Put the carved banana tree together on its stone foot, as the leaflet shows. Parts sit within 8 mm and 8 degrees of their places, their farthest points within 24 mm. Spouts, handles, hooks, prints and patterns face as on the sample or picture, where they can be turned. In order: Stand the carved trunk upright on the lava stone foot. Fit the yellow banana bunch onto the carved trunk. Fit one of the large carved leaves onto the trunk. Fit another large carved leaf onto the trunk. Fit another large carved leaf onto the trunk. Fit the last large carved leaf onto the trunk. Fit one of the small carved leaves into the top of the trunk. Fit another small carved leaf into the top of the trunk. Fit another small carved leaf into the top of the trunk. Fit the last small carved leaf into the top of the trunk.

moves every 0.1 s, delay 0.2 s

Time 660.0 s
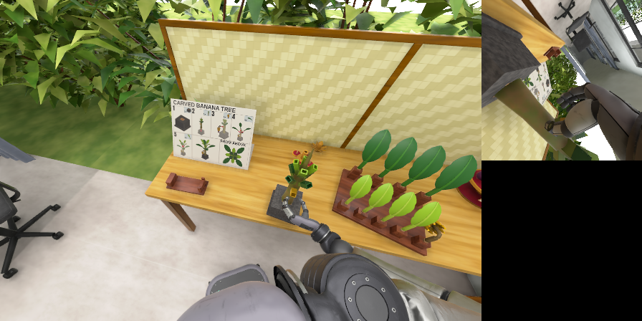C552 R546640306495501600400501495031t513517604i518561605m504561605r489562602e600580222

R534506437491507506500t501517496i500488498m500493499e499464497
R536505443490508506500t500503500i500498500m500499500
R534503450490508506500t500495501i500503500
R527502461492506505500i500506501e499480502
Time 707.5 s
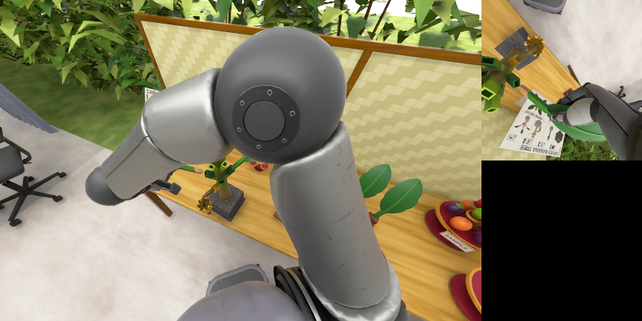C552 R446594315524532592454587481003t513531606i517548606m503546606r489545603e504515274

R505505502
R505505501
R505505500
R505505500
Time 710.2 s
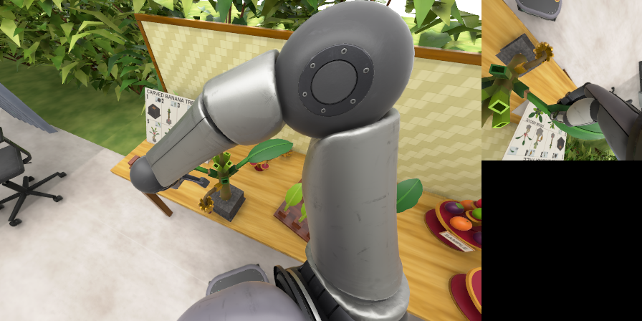C552 R456598318519542589449581473002t512532605i517547605m503545606r490545603e515513279

hold
R504504501
hold
hold
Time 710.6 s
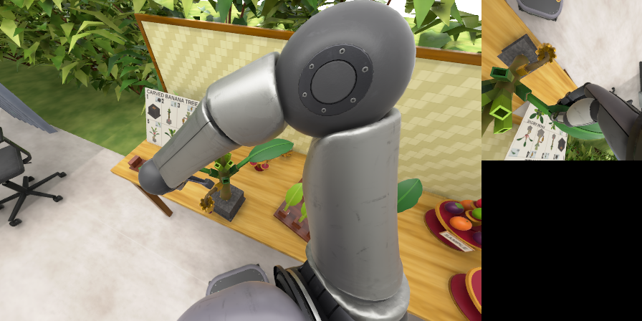C552 R458600318519541589449581473002t511532605i517546605m503545606r490545603e516513279

hold
Rt505522492m500492496
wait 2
R501502501500502500500t502511496i500495498m501496498r500499499
R499502501499503500500t500500499i500501500m501500500r500500501
R498501500499503500500t500499500i500502500m500502500r500502500
R497500498t500498500i500503500m500503500r500503500
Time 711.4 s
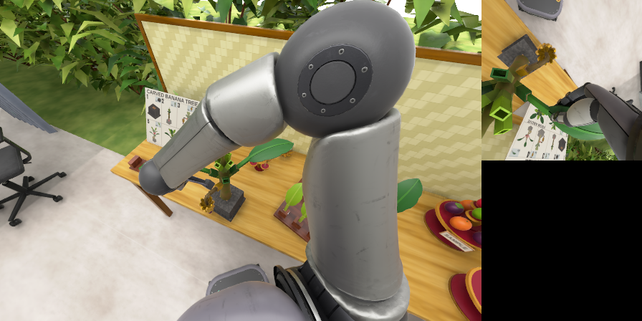C552 R458601318520541589448581474003t510530605i517547605m503545606r490545603e515513279

R495497489t501497500i500504500m500504500r500504499
R494495479500501500500t501493499i500507500m500507500r500508500
R492492468t502491499i500511500m500510499r500508499
R492491460r500509500
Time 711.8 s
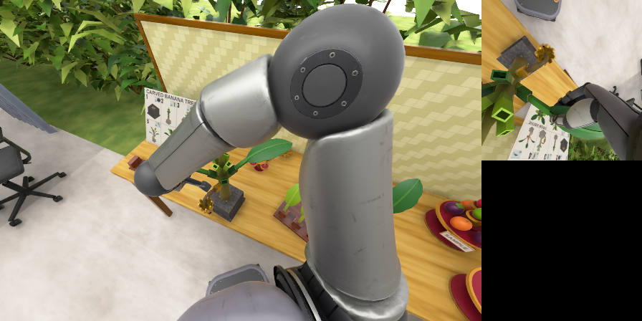C552 R457601316521542588448581474010t510527605i517551605m503549606r490549602e514514278

R493490456500499499500t501497500i501503500
R497489457500498497500
R508487467499493493500
R521486480498489488500m501500500
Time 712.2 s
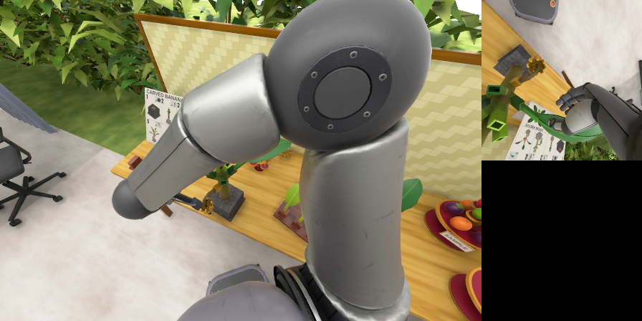C552 R455597303522542588449582474026t512520605i518559605m503558605r490558602e512511272

R532486495497485484500
R539487506496483482500
R542488513495482481500
R543489516495482481500
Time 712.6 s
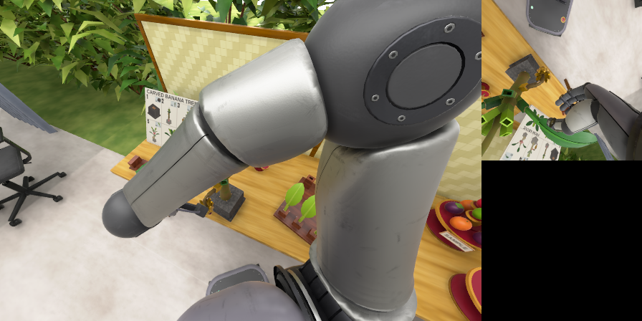C552 R463593299515541590465587466025t512520605i518558605m504558605r490559602e521509274

R542490517495482482500
R540491517495483483500
R535492516495485486500
R529493514496487488500
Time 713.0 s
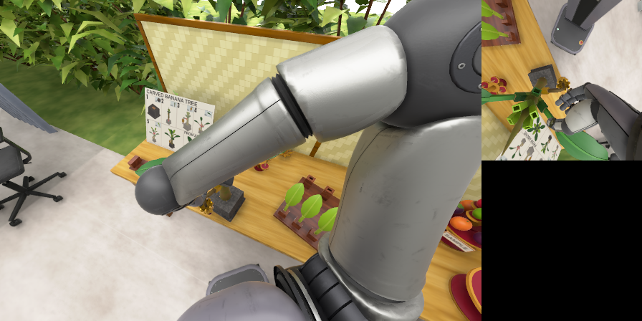C552 R474590303507544590488590457025t512520605i518558605m504558605r490559602e532510278

R518496509
R509498504
R502499501
R499499500500499499500
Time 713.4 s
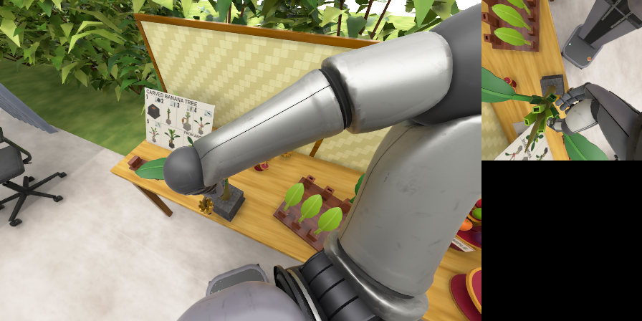C552 R483588308500547588505588453025t512520605i518558605m504558605r490559602e544513281

hold
hold
hold
R507498503499497497500
R515496507498493494500
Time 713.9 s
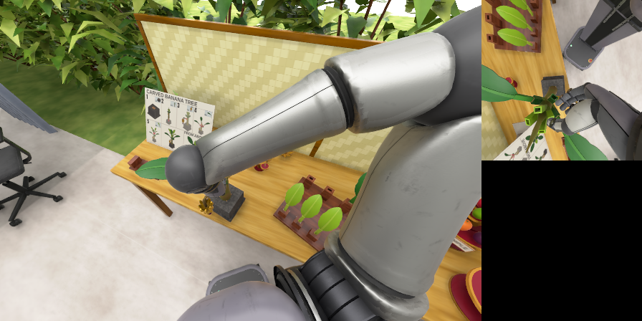C552 R483588308500547588506588453025t512520605i518558605m504558605r490559602e544513281

R525494512496488491500
R533493515494485488500
R538492517493483486500
R540492518492481486500e546527507
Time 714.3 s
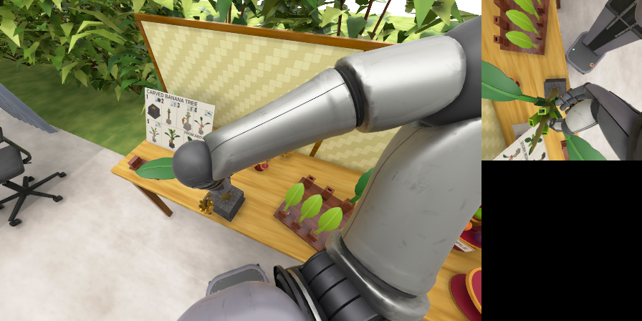C552 R488587310496550587515586451025t512520605i518558605m504558605r490559602e552515282

R540493519492480485500e546530506
R540493519492480486500e543530504
R540494519491480486500
R539494517491480486500
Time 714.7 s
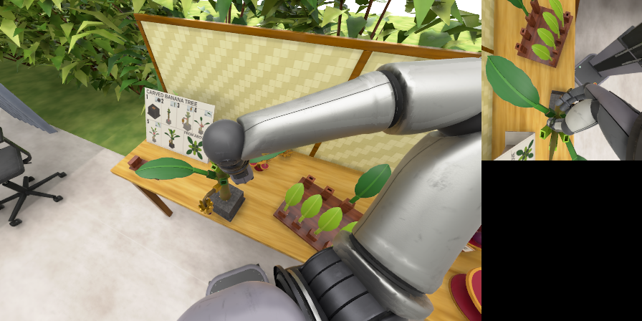C552 R500585316487558580538578450025t512520605i518558605m504558605r490559602e566524284

R539495517490479486500
R538496517490479486500
R538497517490479487500
R538498516490480487500
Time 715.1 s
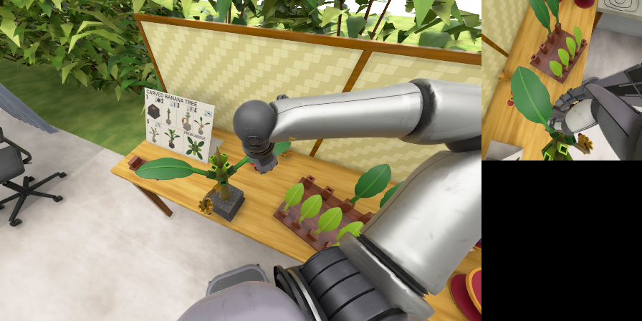C552 R513584322479568570560565454025t512520605i518558605m504558605r490559602e577531282

R537499516489480487500
R537500516489480487500
R536502515488480487500
R535503515488480488500
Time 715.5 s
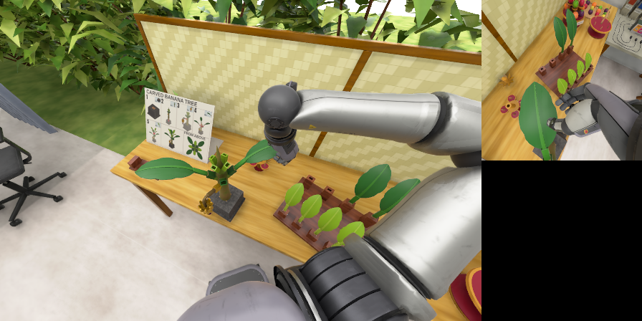C552 R525583327475579556577551463025t512520605i518558605m504558605r490559602e584538280

R535505515487480488500
R534506515487480488500
R534509514486480488500
R533510513486481488500
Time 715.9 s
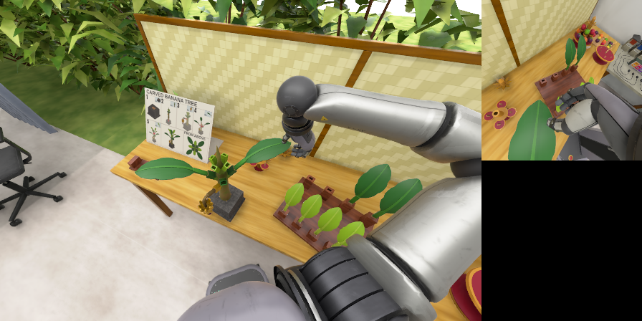C552 R537585331476589539590536475025t512520605i518558605m504558605r490559602e587543279

R533512513486481488500
R532513512486481488500
R531514512485481488500
R531515511484482488500
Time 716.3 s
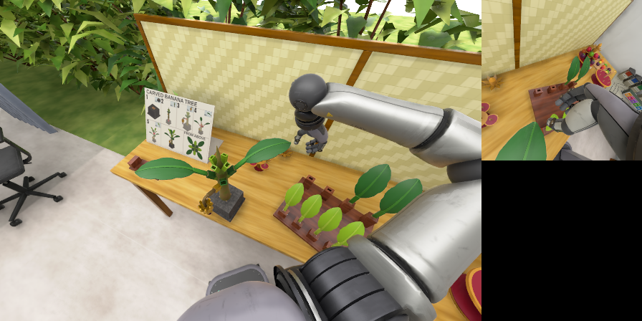C552 R547588335480595523597523489025t512520605i518558605m504558605r490559602e589546279

R530516511484482489500
R530518510484483489500
R529520509484483489500
R529520508484483489500
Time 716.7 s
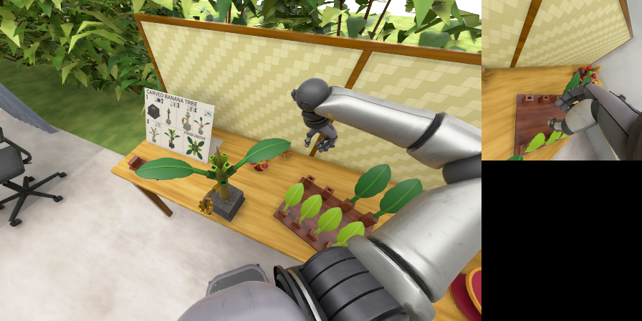C552 R558594338491600501599509508025t512520605i518558605m504558605r490559602e589548280

R528521507483483489500
R527522506483483489500
R527524505482484489500
R526525504482484489500
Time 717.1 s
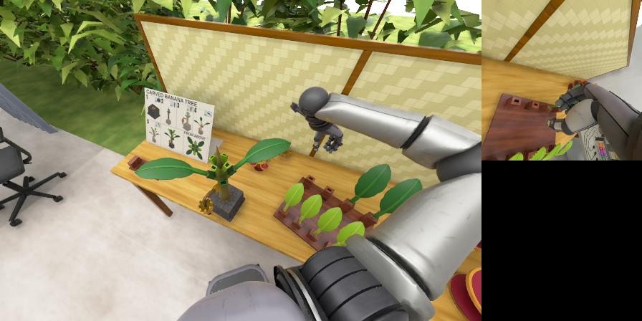C552 R567599340503599484597501524025t512520605i518558605m504558605r490559602e588548281

R526525502482485489500
R525525501481485489500
R525526500481485489500
R524527499481485489500
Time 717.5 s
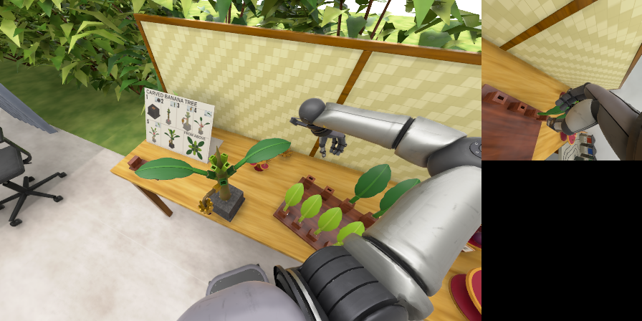C552 R577608341521591465590496543025t512520605i518558605m504558605r490559602e586549285

R524528498481486490500
R524528497480486490500
R525529495480487490500
R525530494480487489500
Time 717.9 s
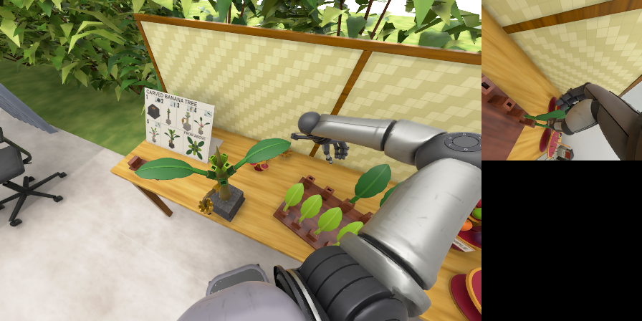C552 R586617341538579451582496557025t512520605i518558605m504558605r490559602e583550289

R525532492479488489500
R526532489479489490500
R526532487480490491500
R526530484483492492500
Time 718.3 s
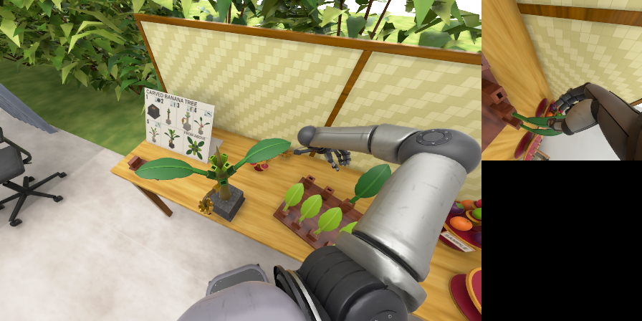C552 R594625339552564443574501567025t512520605i518558605m504558605r490559602e580552292

R522525484487494493500
R518519484492496496500
R511511488496498498500
R505505493498499499500
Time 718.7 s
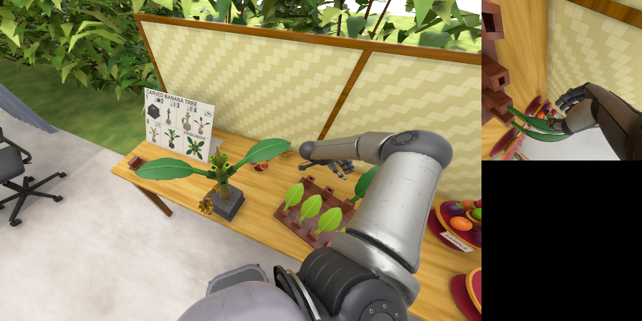C552 R603635334563544437567509574025t512520605i518558605m504558605r490559602e578557296

hold
hold
hold
hold
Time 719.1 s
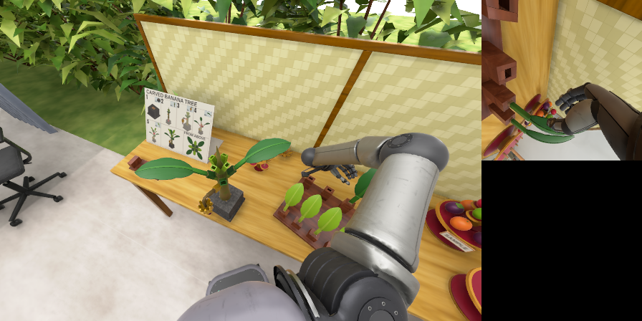C552 R605637332565542436566510574025t512520605i518558605m504558605r490559602e578558296

hold
hold
R499499499
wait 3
R504502494
R509504488501500501500
R514508481
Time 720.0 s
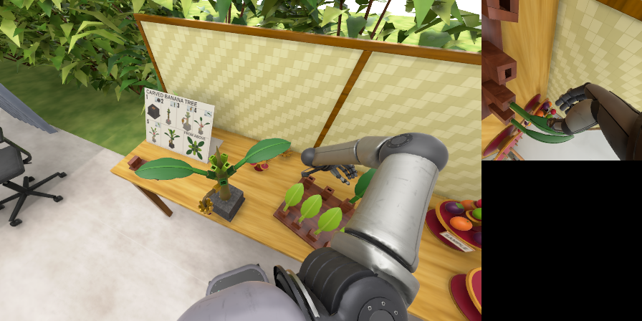C552 R605637332565542436566510574025t512520605i518558605m504558605r490559602e578558296

R517510477e518504483
R517513475500499501500e518507483
R517513476t501505500i500496500m500497500r500495500
R514512478t501506500m500496500
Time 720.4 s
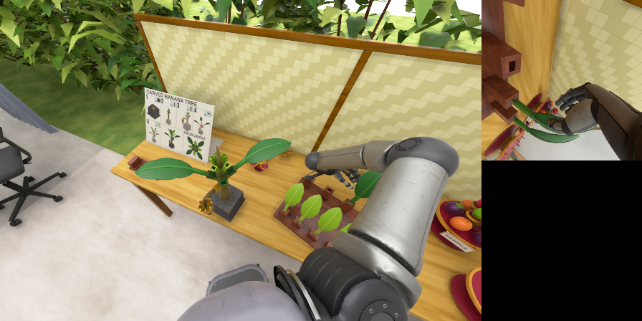C552 R610639327565543437566510574025t512520605i518558605m504558605r490559602e583559291

R511509483t500506500i500495500m500496500r500494500
R507506489t500505500i500495500m500496500r500494500
Rt500505500i500495500m500496500r500494500
Rt500505500i500495500m500496500r500494500
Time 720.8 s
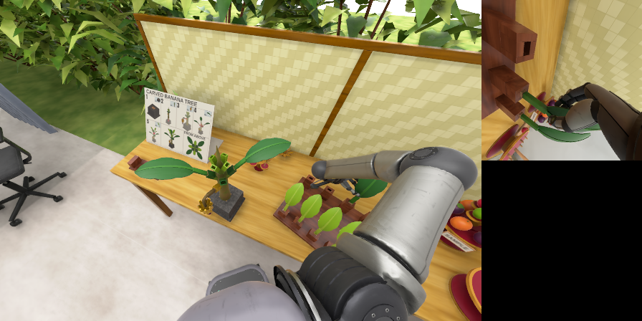C552 R615643320565543437566510575015t513526605i518554605m504554605r490553602e587560288

Rt500505500i500495500m500496500r500494500
Rt500501499i500495500m500496500r500499499
Ri500495500m500496500
Ri500495500m500496500
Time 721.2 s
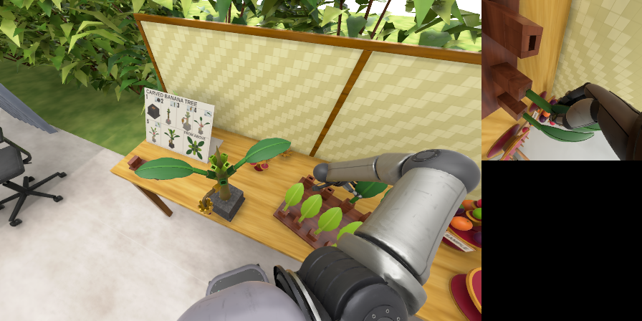C552 R615644320565543437566510575007t512529605i518547605m504549605r489548603e587560288

R499498499i500499499m500495500
R499493499t500501500i500500499m500495500
R499487500t500505499i499495498m500500499
R499480500t500507498
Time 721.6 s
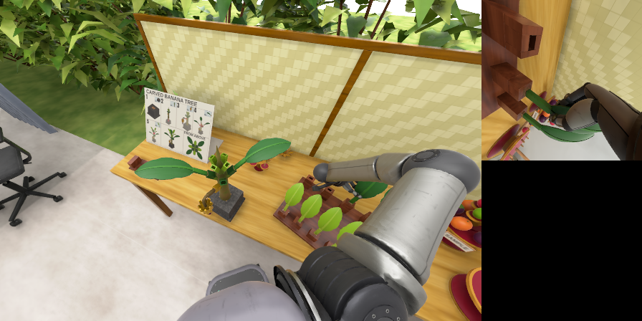C552 R615644320565543437566510575005t513528605i518544606m504545606r490548602e587560287

R499476500i500498499
R499474500t501507498
R499475500e503486490
R500481499
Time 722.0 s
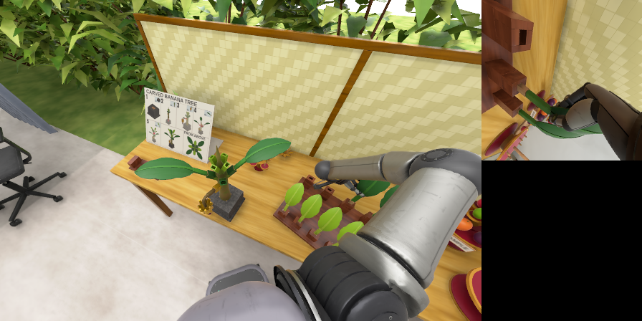C552 R615638320565543437566510575004t512527605i518542605m504546604r490548602e588556285

hold
hold
R499498500
hold
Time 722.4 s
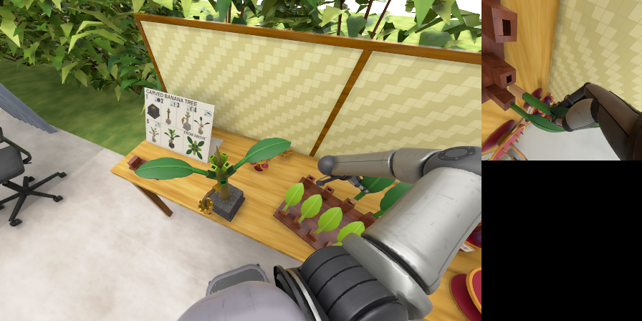C552 R616633320565543437566510575004t512527605i518542605m504546605r490548602e589553283

hold
R498500500501501498500i499500500
R498501500503501497500t501506499
R498503500505501495500
R499505499506501494500t501505499i501499500
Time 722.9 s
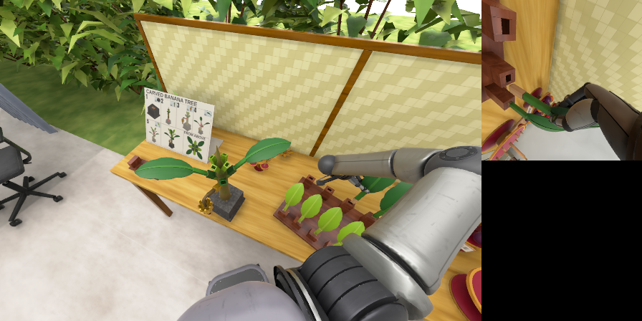C552 R615632320565543437566509574004t512527605i517543606m504546605r490548602e589553283

R499505499506501495500
R500504499505501496500
R500502500503501497500
Rt501504499
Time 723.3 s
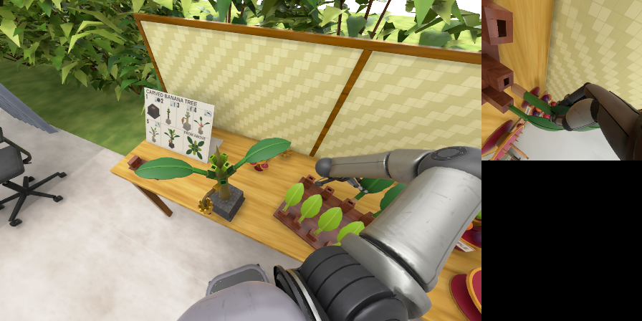C552 R615634320566543439567502574004t512528605i518544606m504546605r490548602e588555284

hold
hold
R499499499i499498499
hold
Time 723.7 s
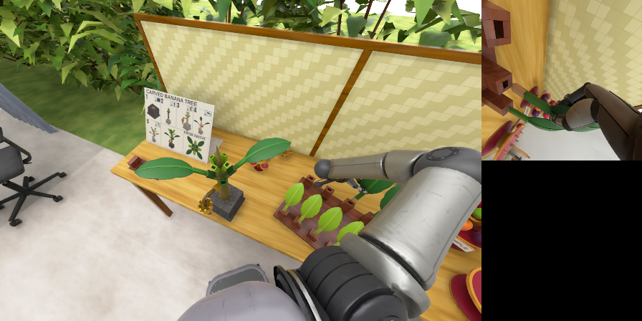C552 R616635320567543439568499574004t512528605i518544606m504546605r490548602e588556285

hold
hold
hold
R499500499499497501500
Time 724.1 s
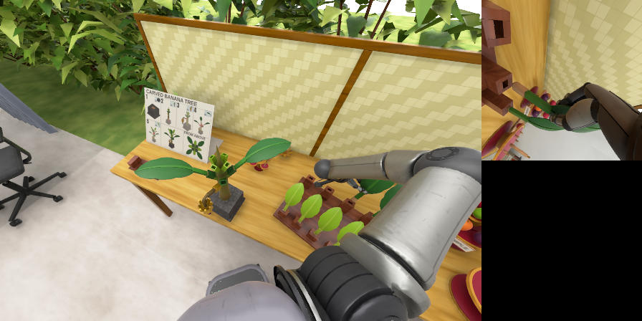C552 R616634320567543439568499574004t513528605i518545606m504546605r490548602e588556285

R498501498498495503500
R498502498497493504500
R498502498497493504500
R499502498
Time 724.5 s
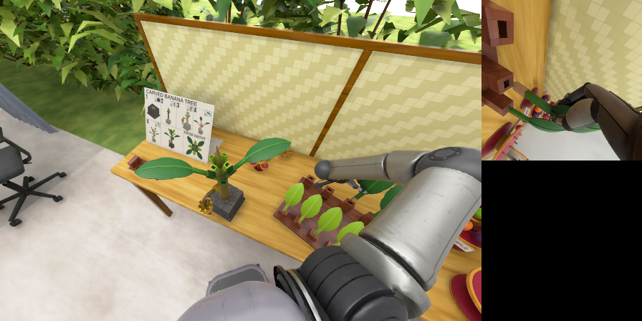C552 R615635320568543441565501576004t513528605i518545606m504546605r490548602e588555284

R499502499
R499502499
R499503500
R499504500
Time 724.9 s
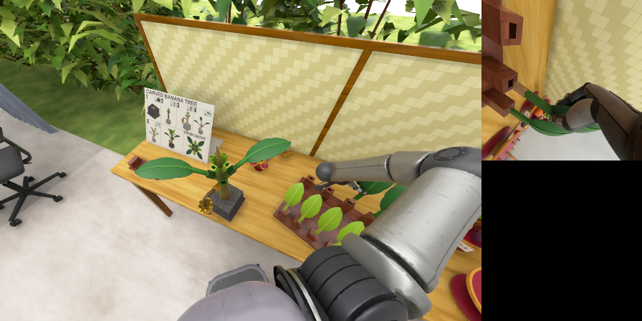C552 R615636319570544443561504579004t513528605i518545606m504546605r490548602e589554284

R499505500
R499505499
R500505499e503507499
hold
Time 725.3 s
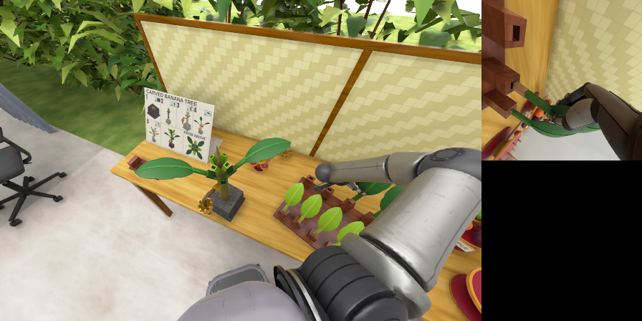C552 R615638319570543443561504579004t513528605i518545606m504546605r490548602e589556284

R499502500
hold
hold
hold
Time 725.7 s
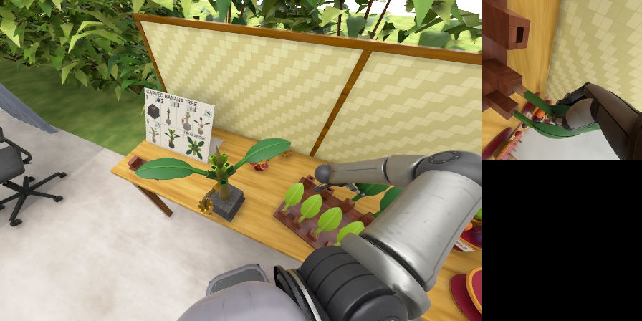C552 R615639319570544443561504579004t513528605i518545606m504546605r490548602e589557284

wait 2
R499502499
R499505499
R499507499
R500508500
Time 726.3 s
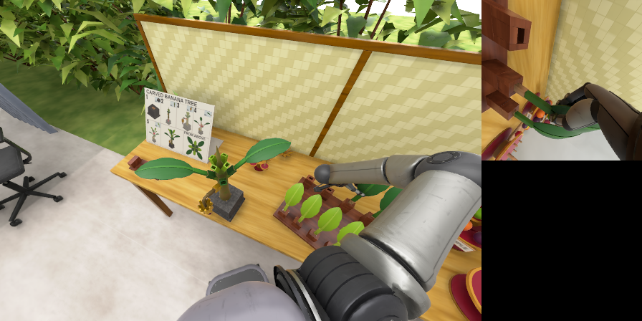C552 R615640320570544443561504579004t513528605i518545606m504546605r490548602e589558284

R499508500
R499508500500499500500
R499506499
hold
